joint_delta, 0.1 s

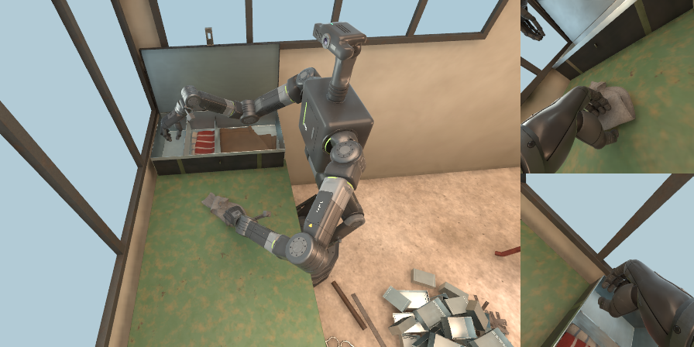R joints 51 16 -17 81 23 -85 8, 630 -209 1064, 7 1 -100, 99 14 7, 17, tips 15 31 124, 21 63 125, 4 63 125, -13 63 122, -27 65 110. L joints 64 52 -105 99 102 -16 -45, 387 132 833, 5 -16 -99, -33 93 -16, 41, tips 15 -19 124, 21 -75 125, 4 -75 126, -13 -76 122, -27 -78 109. Torso joints 393. Base. Camera 392 777 1933, -10 -63 -77, -99 16 0

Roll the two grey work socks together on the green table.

R500500500500500500500499t500500500i500500500m500501500r500500500l500500500 L491497505492505501490501t500500500i500500500m500500501r500500500l500500500 B500500500
